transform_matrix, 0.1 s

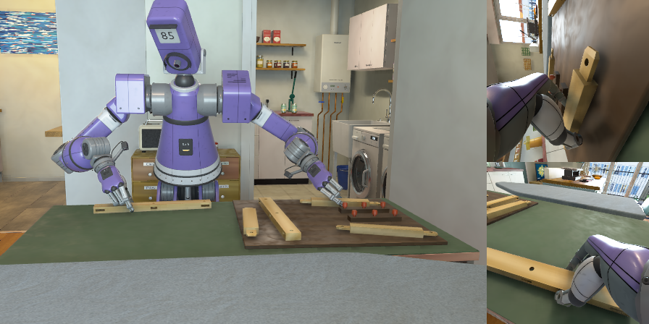R 421 -149 875, -6 47 -88, 99 13 0, 24, tips 16 17 124, 15 68 125, 6 44 63, -10 42 56. L 418 496 887, 13 74 -66, -99 17 0, 39, tips 15 -9 125, 15 -82 126, 6 -44 74, -10 -40 66. Base. Camera 1775 82 1243, -98 8 -17, 8 100 1
right matrix: -0.113 0.992 -0.056 0.421 0.875 0.126 0.468 -0.149 0.472 0.004 -0.882 0.875; gripper: 0.024; thumb: 0.016 0.017 0.124; index: 0.015 0.068 0.125; middle: 0.006 0.044 0.063; ring: -0.010 0.042 0.056
left matrix: -0.112 -0.985 0.131 0.418 -0.655 0.172 0.736 0.496 -0.748 -0.003 -0.664 0.887; gripper: 0.039; thumb: 0.015 -0.009 0.125; index: 0.015 -0.082 0.126; middle: 0.006 -0.044 0.074; ring: -0.010 -0.040 0.066
base: 0.000 0.000 0.000

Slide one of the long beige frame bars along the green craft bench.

right matrix: -0.112 0.992 -0.057 0.421 0.874 0.125 0.469 -0.148 0.472 0.003 -0.881 0.875; gripper: 0.027; thumb: 0.016 0.015 0.124; index: 0.015 0.070 0.126
left matrix: -0.113 -0.985 0.131 0.417 -0.655 0.173 0.735 0.495 -0.747 -0.002 -0.665 0.884; gripper: 0.034; thumb: 0.015 -0.011 0.125; index: 0.015 -0.077 0.125; middle: 0.006 -0.044 0.075
